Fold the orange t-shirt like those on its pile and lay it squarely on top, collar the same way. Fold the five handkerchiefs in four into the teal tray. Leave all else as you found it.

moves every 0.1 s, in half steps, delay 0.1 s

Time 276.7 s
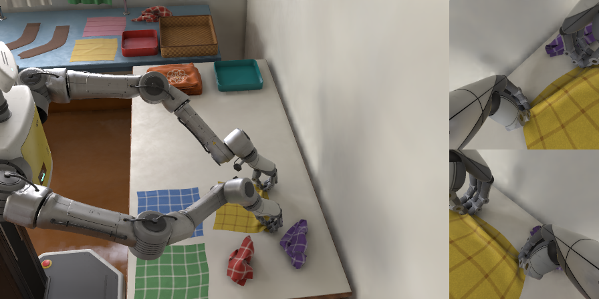C543 R545819498497600500599503514002t518544632i524561633m506563634r489566632e457750434 L546818542497600500400497506000t518452630i524439633m506439632r489437631e446728572

R498506498t500506498i500498500m500499500r500496500 Lt499498500i500504500m500499502r500502500
Rt499502500i500501501m500500501 Lt499501501i499503500m500499502r500502500
Rt499497501i500502501m500501501r500498500 Lt499502501i500502500r500503500
Rt499496502i501503501 Lt499502501i500501500
Rt499495502i501504501m500502501 Lt499503501i500499500
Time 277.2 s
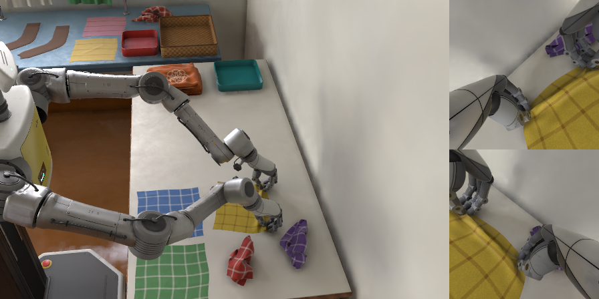C543 R546819497497600500599503514000t518545631i524560633m506562634r489561632e457750434 L546818542497600500400497506000t518455632i524440634m506438634r489440632e446728572

Lt499503501
Rt499497501r500499500 Lt499503501i500498501m500499501
R496506499500502502500t499497501i500504502
Rt499496501 Lt499502501
hold
Lr500501500
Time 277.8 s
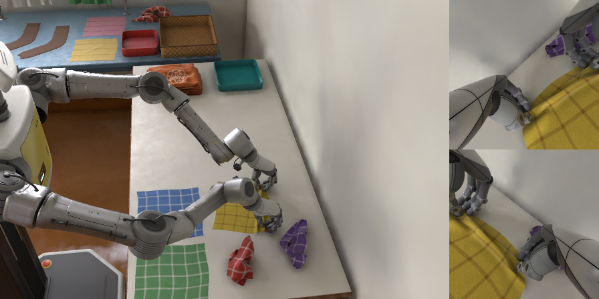C543 R545819498497600500599503513005t517541633i524561634m506563634r489560632e457750434 L546818542497600500400497506004t517460634i524440634m506438634r489441631e446728572

hold
Rt500502500i501502501m500500501 Lt500497499i500501500m500500501
Rt501516494i500495498m500497499 Lt502483494i499508498m500504499
R498506498t503531486i498486494m500492497 Lt504468485i498516493m500509496
Rt505538477i497480490m499489495r500499500 Lt505461477i497522489m500511495
Rt504532480 L492506501t505460476m499510495r500501500
Rt503526483i497480491m500494497 Lt505461476m499510495
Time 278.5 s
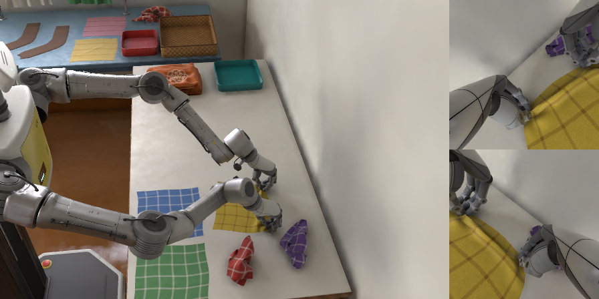C543 R545819497497600500599503513000t520556628i525560633m506555631r489560632e457750434 L546818542497600500400497506000t518455633i524441634m507442633r489442631e446728572

Rt502524484r500499500 Lt505461476i497524488r500502500
Rt502525484m500497499r500498500 Lt505461476
Rt503525484i495477490m500497500 Lt505461476m500509496
Rt503526484i495477489 Lt505460476r500501500
Rt503526484i495476489m500497499r500499500 Lt505460476i496525488
Rt503527483m500497499r500498500 Lt505460476m499510495
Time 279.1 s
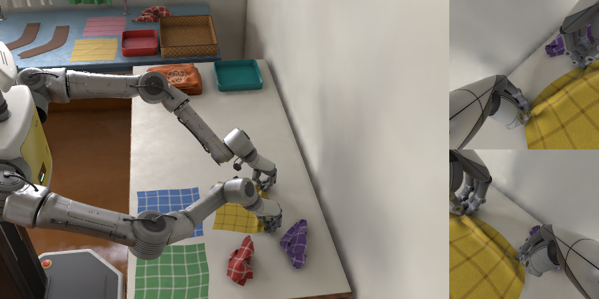C543 R546818497497600500599503513000t520557628i527560634m506551630r489557632e457750434 L545818542497600500400497506000t518455633i524441635m507443633r489445631e446728572

Rt503527483i494476489m500496499 Lt505460476
Rt503527483i495474488 L494506501t506460476r500501500
R496500499t503527482r500499500 L494498499t506460476
R494488499t503528482m499496498r500499500 L492488499t506460476
R494480499t503528482i494473487 L490478501t506460475i494525487m500511495
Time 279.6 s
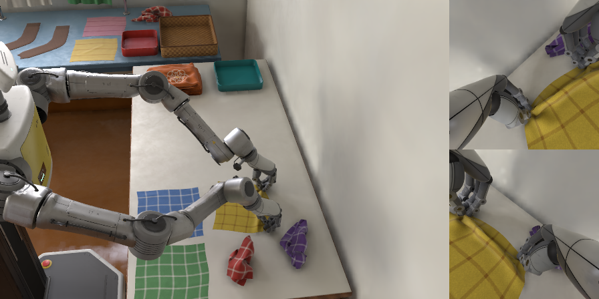C543 R545818497497600500599503513000t520557629i526562635m506550631r489555632e457749433 L545818542497600500400497506000t518454633i526442635m506443633r489446631e446728572

R492472501t503528482r500499500 L488470501t506460475
R490470501t503527482r500499500 L488470499t505460476r500501500
R494480499t503527481i494471486m500498499r500499500 L490482499t506460475
Rt503528481r500499500 Lt506460475
Rt503528481 Lt506460475i494526487
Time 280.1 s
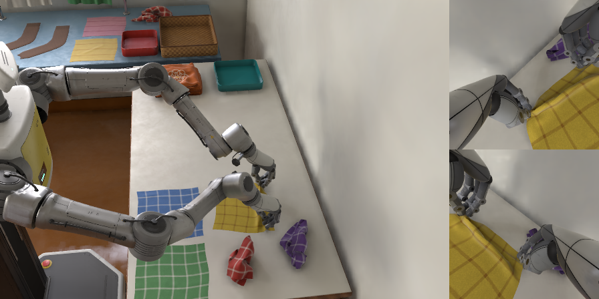C543 R544813497497600500599503513000t520558629i526563636m505547629r489554632e458747431 L544812542497600500400497506000t518453633i526441635m506443634r489447631e446722576

R496498500t506526481r500502500 L496498500t506460475
Rt504520487i495475490m500501501 Lt506460475
Rt503512492i496480493m501503502 Lt506460475m499512494
Rt501505496i498485495m501505503 Lt506459475
Rt501502497i499488496m501506503 Lt506459475
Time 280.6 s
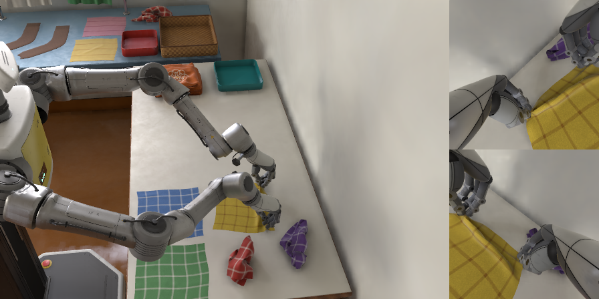C543 R544813497496600500599504513000t520557629i526562637m506548630r489556632e458747431 L544812542497600500400497506000t518453633i525442635m505444634r489447631e446722576

Rt499491500i499498499m501513504r499507501 Lt506460475
R496496500500502498500t495473503i501513502m502525505r500516501 Lt506460475i494527486
Rt494464503i500523502m501528504r500520500 Lt506460475m502509495
R496498500500502498500t495470503i500522501m499518501r500514499 Lt506460475
R496498500500504500500i498511499m499511500r500511499 Lt506460475
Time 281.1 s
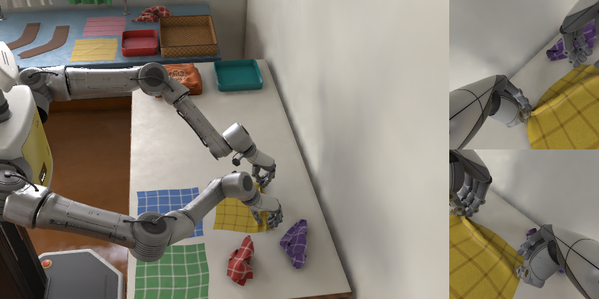C543 R544812497497600500599503512032t515527632i527577638m508574635r489573632e458747430 L544812542497600500400497506000t518453633i526441636m505445633r489447631e446722576

R494498503500504500500t499495501r500507499 Lt506460475r500501500
R494498503500502498500t500500501i499500499r500505500 Lt506460475m499510495
R494498501500502498500 Lt506460475
R496498499500502498500i500499499 Lt506460475
R496498500500502498500 Lt506460475
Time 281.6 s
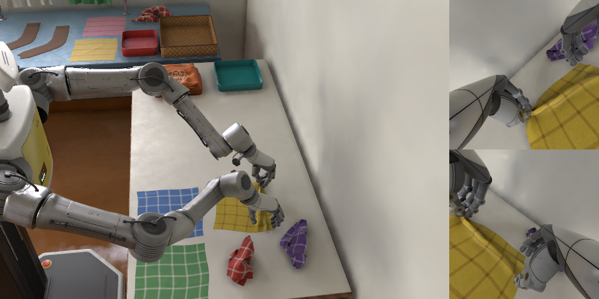C543 R543813498498600500600502509047t513519633i525583636m507581635r489582631e458747430 L544812542497600500400497506000t518452633i526441636m506445633r489448631e446722576

R496498500500504498500t500501500 Lt506460475
Rt500501501 Lt506460475
R496498500500502500500i499499500 Lt506460475
Lt506460475
R496504500 Lt506460475
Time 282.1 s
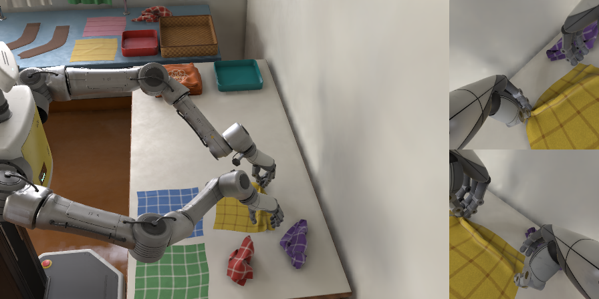C543 R543813498499600500600501507046t513520634i525581636m507581635r489582631e457748430 L544812542497600500400497506000t518452633i526441636m506445633r489448631e446722576

R496510500 Lt506460475
R498514500 Lt506460475
R498514500 Lt506460475
R498512498 Lt506460475
R496510499 Lt506460475
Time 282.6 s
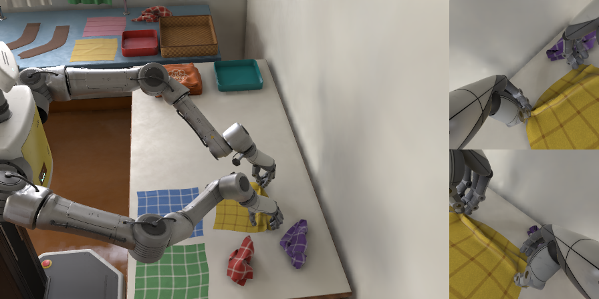C543 R543816498499600500600501507045t513520634i524581636m507581635r489582631e457750431 L544812542497600500400497506000t518452633i526441636m506445633r489448631e446722576

R496506500 Lt506460475
Lt506460475
Lt506460475
Lt506460475
Lt506460475
R498500500 Lt506460475
R498504500 Lt506460475
R498506500 Lt506460475
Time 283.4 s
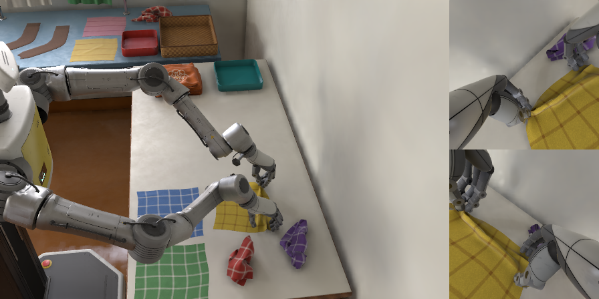C543 R543818498499600500600501507045t513520634i524581636m507581635r489582631e457751432 L544812542497600500400497506000t518452633i526441636m506445633r489448631e446722576

R496506499 Lt506460475
R496508499i501501500 Lt506460475
Lt506460475
Lt506460475
Lt506460475
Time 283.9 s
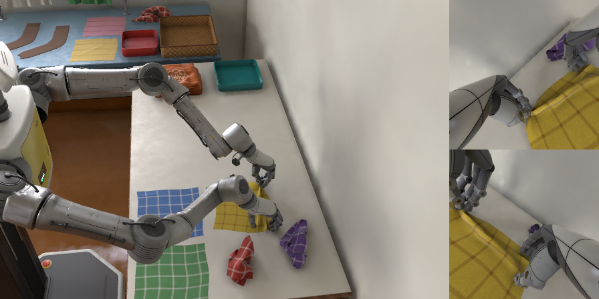C543 R543818498500600500600500507045t513520634i525581635m507581635r489582631e456752432 L544812542497600500400497506000t518452633i526441636m506445633r489448631e446722576

Rt500501500 Lt506460475
R496508499500500500500 Lt506460475
Lt506460475
Ri500502500 Lt506460475
Rt501503500i500498500m500498501r500498500 Lt506460475
Rt501506500i500494500m500495500r500494500 Lt506460475
Rt502509500i500490500m500491500 Lt506460475
Rt501505500i500495500m500495500r500495500 Lt506460475
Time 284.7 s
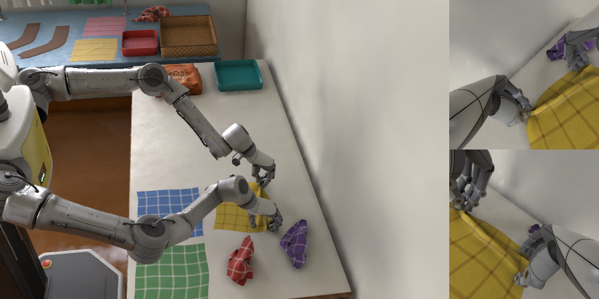C543 R543818498500600500600500507042t514521634i525579636m507580635r489580631e456752432 L544812542497600500400497506000t518452633i526441636m506445633r489448631e446722576

Rt501506500i500495500m500495500r500495500 Lt506460475
Rt501505500i500497500m500497500r500495500 Lt506460475
Rt501506500 Lt506460475
Rt501511497i499494498m500497499r500497500 Lt506460475
Rt503528492i498485496m500493498r500494500 Lt506460475
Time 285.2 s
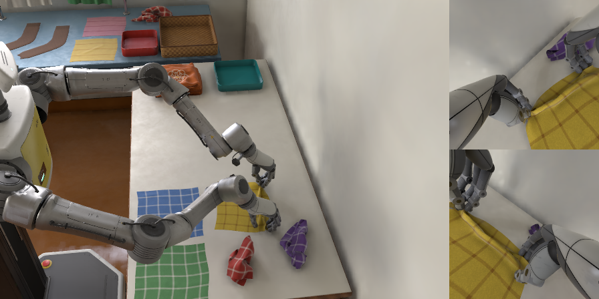C543 R543818498500600500600500507030t514526635i525571636m507571635r489571631e456752432 L544812542497600500400497506000t518452633i526441636m506445633r489448631e446722576

Rt504536486i498481493m499490496 Lt506460475
R498506500t502523491i499488496m499493498 Lt506460475
Rt499508497i500494498m500497500r500496500 Lt506460475
R496506499t499501500i500497500m500499501 Lt506460475
Rt498498501i500499500r500497500 Lt506460475
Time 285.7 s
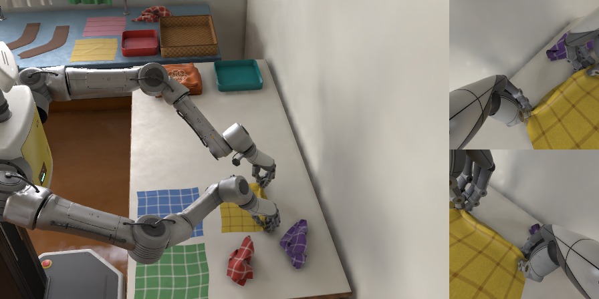C543 R543819498500600500600500507000t518546630i524561633m506565633r489565631e456752432 L544812542497600500400497506000t518452633i526441636m506445633r489448631e446722576

Rt498496502i500500501m500500501r500498500 Lt506460475
R496508499t498495502i500501501r500498500 Lt506460475
Rt498495502i501502502m500501502 Lt506460475
Rt499495502 Lt506460475
Rt499495502r500499500 Lt506460475
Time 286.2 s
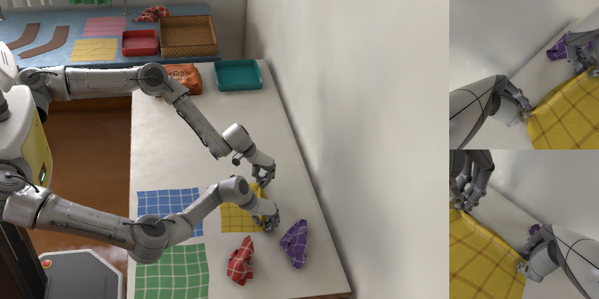C543 R543819498500600500600500507005t517541632i524560634m506563634r489561632e456752432 L544812542497600500400497506000t518452633i526441636m506445633r489448631e446722576

Lt506460475
Rr500498500 Lt506460475
Rt499501500i500500501m500499500 Lt506460475
R494508499t501515495i499492498m500495499 Lt506460475
R494506499t503530486i498484493m500491497 Lt506460475
R496504499t505537479i497479489m500488495r500499500 Lt506460475
Rt505536479i496479489m500488495r500498500 Lt506460475
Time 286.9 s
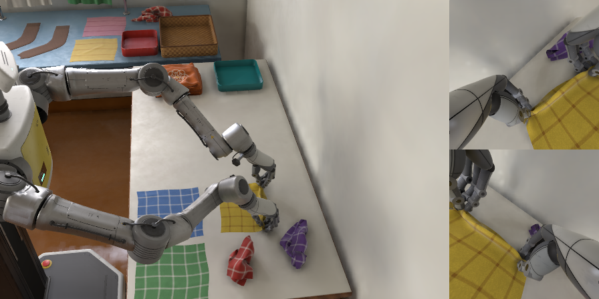C543 R543819498500600500600500507000t518544632i525558634m506561634r489559631e456752432 L544812542497600500400497506000t518452633i526441636m506445633r489448631e446722576

Rt505536479 Lt506460475
Rt505536479i496477489m499488495r500498500 Lt506460475
Rt505536479r500498500 Lt506460475
Rt505536478i495476488m499487494 Lt506460475
R496504499t505537478r500498500 Lt506460475
Rt505537478 Lt506460475
Rt505537478i495476488 Lt506460475
Rt505537478i494475488m498487494 Lt506460475
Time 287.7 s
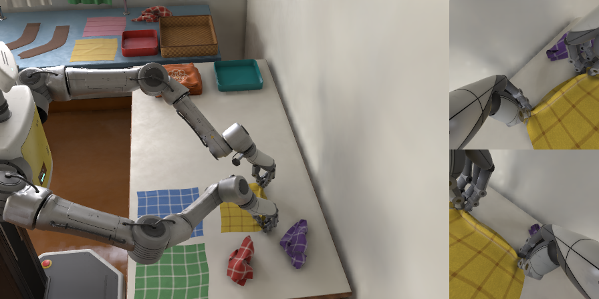C543 R543818498500600500600500507000t518546632i525559635m507559634r489554632e456752432 L544812542497600500400497506000t518452633i526441636m506445633r489448631e446722576

R498496500500500500500t505537478 Lt506460475
R496492499t505537477r500499500 Lt506460475
R496488499t505537477i494474487 Lt506460475
R494480501t505537478 Lt506460475
R494476501t505537478r500499500 Lt506460475
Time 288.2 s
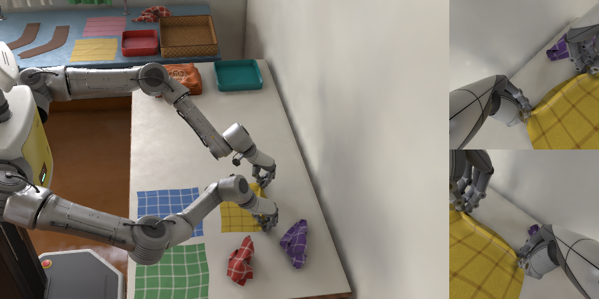C543 R543817498500600500600500507000t518547632i526558635m505556634r489553632e456751431 L544812542497600500400497506000t518452633i526441636m506445633r489448631e446722576

R496476499t505538477m501489494 Lt506460475
R496478499t505538477i494473486m501488494r500499500 Lt506460475
R496484500500500502500t505538477 Lt506460475
Rt505538477 Lt506460475
Rt505538477r500499500 Lt506460475
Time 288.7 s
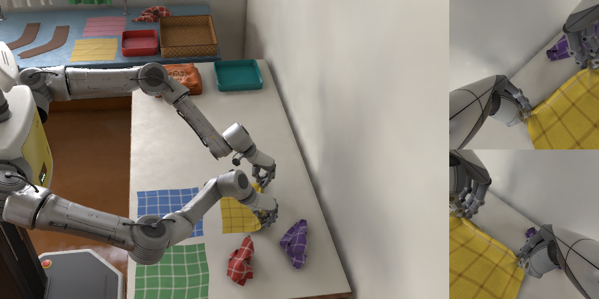C543 R542812498499600500600501506000t518547632i526559636m507557635r489552632e457749429 L544812542497600500400497506000t518452633i526441636m506445633r489448631e446722576

Rt505538477 Lt506460475
Rt505538477m498486493 Lt506460475
Rt505538476 Lt506460475
Rt505538476i493472486 Lt506460475
Rt505538477 Lt506460475
Rt505538477 Lt506460475
Rt505538477 Lt506460475
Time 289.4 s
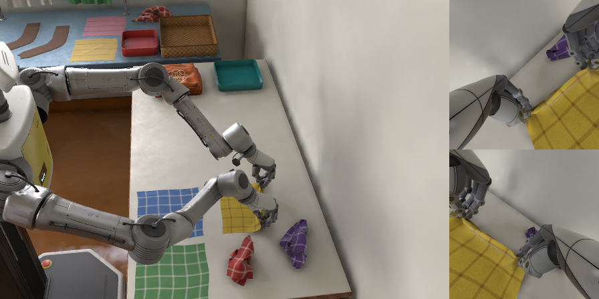C543 R542812498499600500600501506000t518548632i527559636m503554634r489551631e457749430 L544812542497600500400497506000t518452633i526441636m506445633r489448631e446722576

Rt505538476 Lt506460475
Rt505538476 Lt506460475
Rt505538476 Lt506460475
Rt505538476 Lt506460475
Rt505538476 Lt506460475
Rt505538476 Lt506460475
Rt505538476 Lt506460475
Rt505538476 Lt506460475
Rt505538476 Lt506460475
Rt505538476 Lt506460475
Rt505538476 Lt506460475
Rt505538476 Lt506460475
Rt505538476 Lt506460475
Rt505538476 Lt506460475
Rt505538476 Lt506460475
Rt505538476 Lt506460475
Rt505538476 Lt506460475
Rt505538476 Lt506460475
Rt505538476 Lt506460475
Rt505538476 Lt506460475
Rt505538476 Lt506460475
Rt505538476 Lt506460475
Rt505538476 Lt506460475
Rt505538476 Lt506460475
Rt505538476 Lt506460475
Rt505538476 Lt506460475
Rt505538476 Lt506460475
Rt505538476 Lt506460475
Rt505538476 Lt506460475
Rt505538476 Lt506460475
Rt505538476 Lt506460475
R496496499500500498500t505538476 L494494501t506460475
R494488499500498496500t505538476 L488484499500500496500t506460475
R490480499500496496500t505538476 L480476500499498494500t506460475
R484474502499492494500t505538476 L470470502501498492500t506460475
R480476500501490492500t505538476 L466472502501498490500t506460475
R478486501501492490500t505538476 L462480501499498490500t506460475
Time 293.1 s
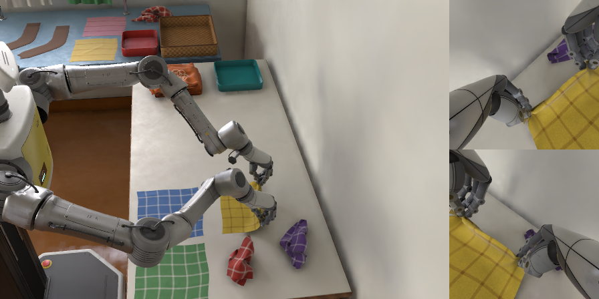C543 R541809498503600500599497510000t518548632i527559636m503554634r489551631e457748426 L541808542501600500400501505000t518452633i526441636m506445633r489448631e444717582

R476496501501494490500t505538476 L460492501499498490500t506460475e487498540
R468502502503494488500t505538476 L458500501499500490500t506460475
R466506500504494485500t505538476 L454506500499500488500t506460475
R468508500503494488500t505538476e489518477 L452508500499500488500t506460475
R470510500503494490500t505538476 L454510502499500488500t506460475
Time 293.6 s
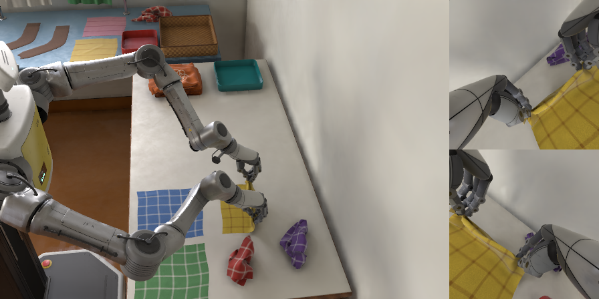C543 R534808498514599502598486516000t518548632i527559636m503554634r489551631e454751418 L531806542512599500401512504000t518452633i526441636m506445633r489448631e440716595

R472512499503496490500t505538476 L458514501499500488500t506460475
R472514499503496490500t505538476 L462518499499500490500t506460475
R474516499501496492500t505538476 L466524498499500490500t506460475
R478518499501496492500t505538476 L468528498499502490500t506460475
R482516498501498494500t505538476 L474526499499502492500t506460475e493536509
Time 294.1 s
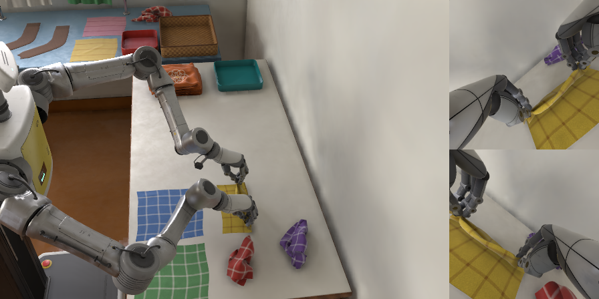C543 R527811498524597504595476520000t518548632i527559636m503554634r489551631e450757412 L521809542524597500403524504000t518452633i526441636m506445633r489448631e435725605

R486512498501498496500t505538476 L482520500499500494500t506460475e496524502
Rt505538476 L490510499t506460475
Rt505538476 Lt506460475
Rt505538476 Lt506460475
Rt505538476 Lt506460475
Rt505538476 Lt506460475
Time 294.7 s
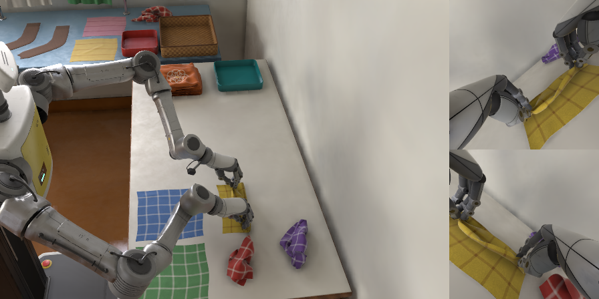C543 R525814498527596506594473521000t518548632i527559636m503554634r489551631e448760410 L517814542528596499404528504000t518452633i526441636m506445633r489448631e433730607

Rt505538476 Lt506460475
Rt505538476 L500498500t506460475
Rt505538476 L500500502t506460475
R498498500t505538476 Lt506460475
Rt505538476 L498498500t506460475
Rt505538476 Lt506460475
Rt505538476 Lt506460475
Rt505538476 Lt506460475
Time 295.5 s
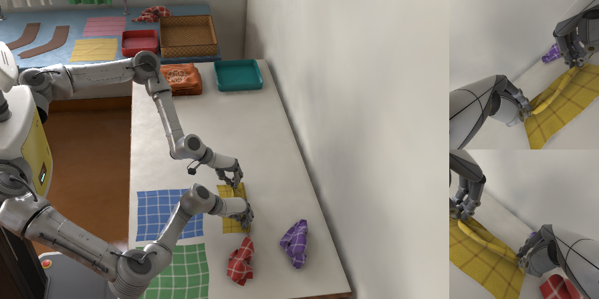C543 R525814498527596506594473521000t518548632i527559636m503554634r489551631e448760410 L517814542528596499404528504000t518452633i526441636m506445633r489448631e433730607

Rt505537477r500501500 Lt505461476i494526487m500510495r500499500
Rt502522488i495485492m502497497r500509501 Lt502477487i496514493m500501498r499492501
Rt497493499i498506498m502514501r500519502 Lt498506498i499493498m501485501r500482501
Rt496475502i499519500m502525503r500526501 Lt496525501i500480500m500481502r500477501
Rt495470502i499521499m502523501r500517499 Lt495531502i500479499m501480502r500478500
Rm501515500r500509498 Lt496524502i500484501m500486501r500487499
Rt499492500i500506500m501505499r500506499 Lt499509500i500495500m500493500
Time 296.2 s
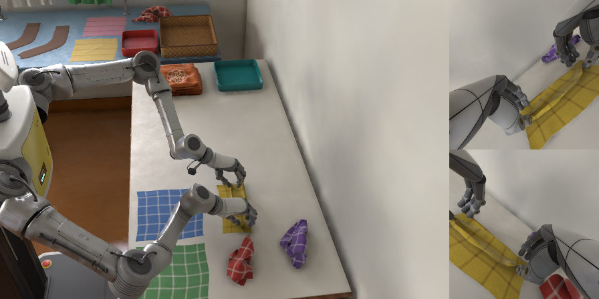C543 R525814498527596506594473521038t514524634i525578635m506578635r489576632e448760410 L517814542528596499404528504036t514475634i525422635m506424635r489422632e433730607

Lt500501500
hold
Ri500499500
L498498500500500502500
R496498500499500504500 L498498500501500506500
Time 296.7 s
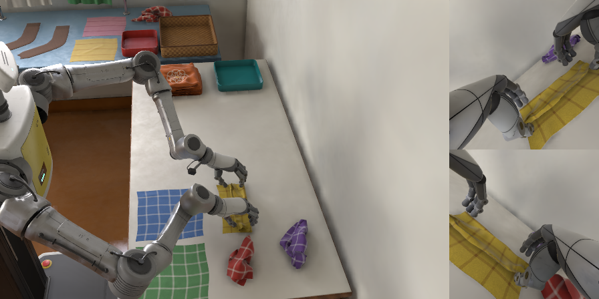C543 R525814498527596506594473521044t514521634i525581635m507581635r489581631e448760410 L517814542528596499404528504044t514479634i525420635m506419635r489419631e433730607

R494500501499500510500 L498500498499500510500
R492500499497500512500 L494500499499500510500
R490500499497500512500 L492500499501500512500
R488500499497500510500 L490498499501500512500
R486500500497502510500 L488498497501500512500
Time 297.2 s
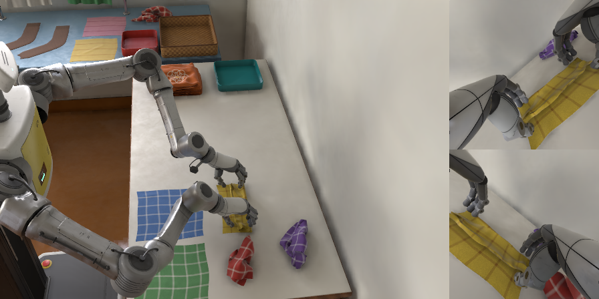C543 R523815498518598504596482522044t514521634i525581635m507581635r489581631e449758411 L516815542518598499402518504044t514479634i525420635m506419635r489419631e434727606

R484500498497502512500e509482507 L486500498501500512500
R484498500497500512500 L486498498501500512500
R482498498497500510500 L484498498499500512500
R480498498497500510500 L482500498499500510500
R476498499499500508500 L480498498501500510500
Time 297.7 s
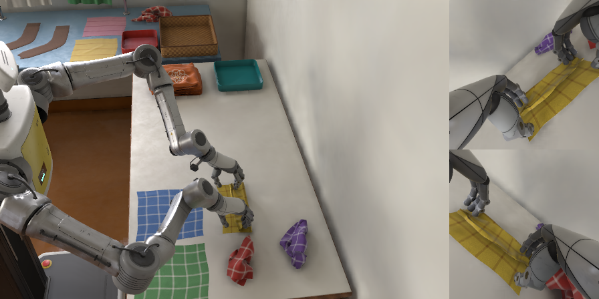C543 R518816498507600501597493521044t514521634i525581635m507581635r489581631e451754411 L512815541507600499400507504043t514479634i525420635m506419635r489419631e436721604

R473498497499500508500 L475498497501500510500
R469498496497500508500e502498500 L469498496501500508500e503482494
R466498498497500508500e501494496 L465498496501500508500
R461498497499500508500e499496494 L461498497501500508500
R459498497499500508500e497498492 L461498497501500508500
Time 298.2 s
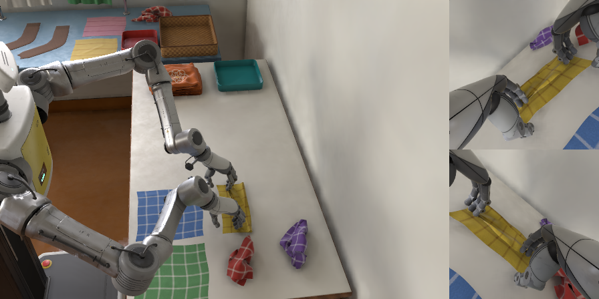C543 R510816497500600500598500521044t514521634i525581635m507581635r489581631e451753409 L504816540499600500400499504043t514479634i525420635m506419635r489419631e436717604

R457500497497500508500e499496494 L459498497501500510500
R459500497497500508500 L459498497501500510500
R475498497 L473498497
hold
hold
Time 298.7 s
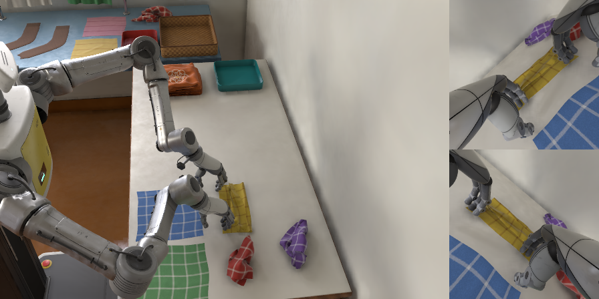C543 R501816496494600499598506521044t514521634i525581635m507581635r489581631e450752407 L495815540493600501400493504043t514479634i525420635m506419635r489419631e435714605

hold
hold
R498494500 L498496500r500501500
R500484500t500503500i500496500m500497500r500496500 L502486500500500498500t501497500i500503500m500503500r500504500
R506472501500498498500t501507500i500493500m500493500r500493500 L506472499t501493500i500507500m500507500r500507500
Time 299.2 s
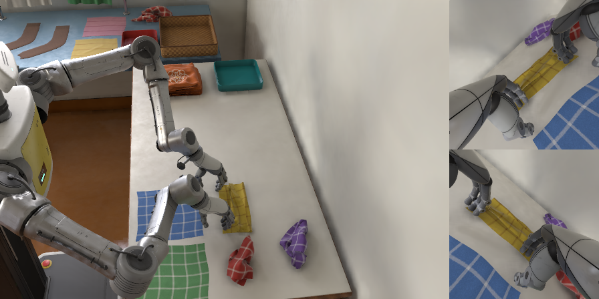C543 R501815496494600499598506521043t514521634i525580635m507580635r489580631e450752407 L496814540493600500400493504042t514479634i525420635m506420635r489420631e435713605

R512464503t501509500i500490500m500490500r500490500 L514464500500500498500t502490500i500510500m500510500r500510500
R516464502502498498500t502510500i500489500m500489500r500489500 L522464499500500496500t502490500i500511500m500511500r500511500
R525472503502498498500t501509500i500495500m500495500r500495500 L530474498500502496500t501491501i500505500m500505500r500505500
R533480504500496498500t500502500i500495500m500495500r500495500 L538482495500502496500t500499501i500505500m500505500r500505500
R543486507500496496500t500502500m500497500 L545486492500502496500t500498500m500503500e513494474
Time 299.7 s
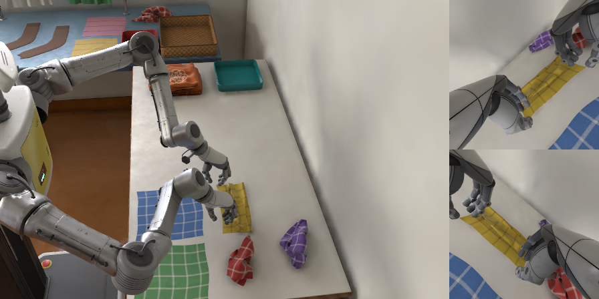C543 R507807497495600499597505523019t516533634i525568635m507569635r489568631e452748407 L502807539496600500400496505018t516466634i525432635m506432635r489432631e435709604

R547488506501496496500t500502500 L549488492500504496500t500497499m500501500
R549490504501496496500 L549492492500504496500t501485496i499507498m500503499
R549492504501496496500i500497500m500499500e511492525 L549494490500502496500t500498500i500501500m500501500
R547500504t501510497i499493498m500496499e509494525 L547500488t500494498i499504498m500503499
R543506503501498496500t500501500i499500500m500499500e507502525 L540506485t499506502i500497501m500500501
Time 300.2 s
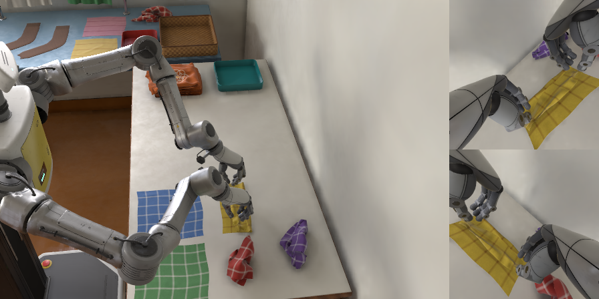C543 R520805498498600499596502527013t516536634i525564636m507565635r489566631e454745412 L516806537498600500400498508007t517459633i525437635m506435635r489434631e438709597

R532512502t500499501i500502500m500501500 L533512486
R522512501 L523512489
R510506501 L509506495
R502500500i500501500
L496498500500500498500
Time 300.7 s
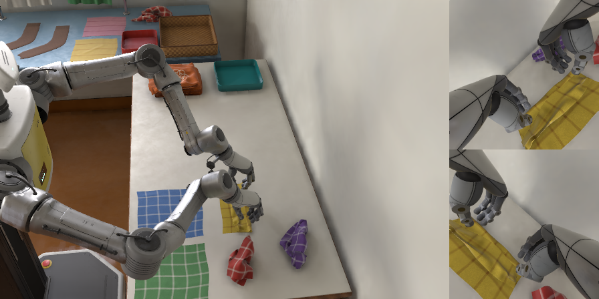C543 R528808499499600500596501527013t516536634i525565635m507565635r489566631e455746417 L523808534498600500400498507012t516463634i525435635m506435636r489434631e441713590

L498498500
R498500498 L498500500
R500510496500504500500 L496510499500496498500
R501518492500510500500 L496520500500492498500
R501524494500510500500 L496524500500492500500
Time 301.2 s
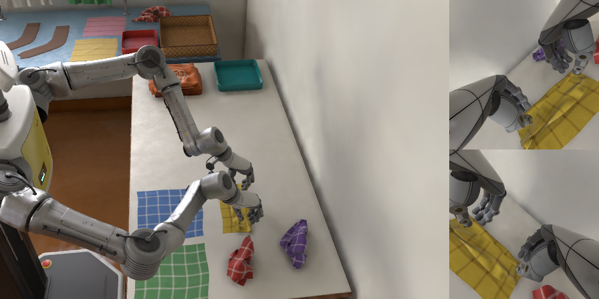C543 R528810498499600500597501525013t516536634i525565635m507565635r489566631e455747417 L523810534500600500400500505012t516464634i525435635m506435636r489434631e441714590

R500524496500508500500 L496524500500492500500
R498524498 L498524502
R498524498 L498520502
R498514500 L496512500
hold
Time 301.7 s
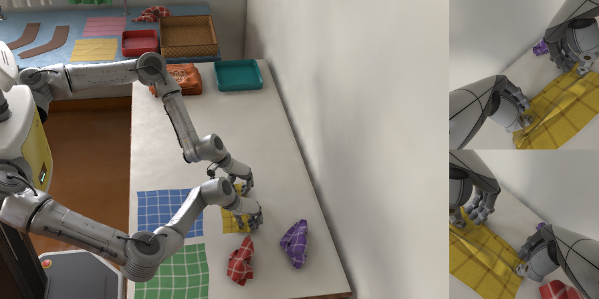C543 R528817497499600500598501520013t516536634i525565635m507565635r489566631e454751418 L523817534499600500400499501012t516464634i525435635m506435636r489434631e442720589

L498498498
R496498500
L498498500
hold
hold
R498502500 L498500500
